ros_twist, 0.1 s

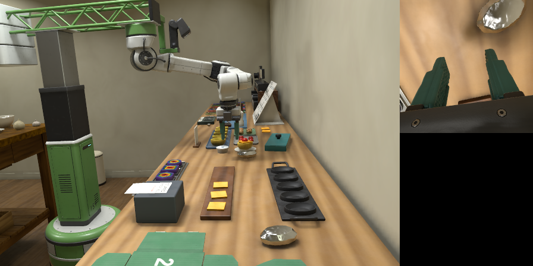R 721 -175 104, 1 10 -99, 99 -11 0, 47. Base. Camera 772 -1486 386, -13 97 -20, 99 12 -6

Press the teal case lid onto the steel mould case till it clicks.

twist: {linear: {x: 0.163, y: 0.172, z: 0.014}, angular: {x: -0.04, y: 0.01, z: -0.08}}
gripper: {position: 0.047}
cmd_vel: {linear: {x: 0.000, y: 0.000}, angular: {z: 0.00}}
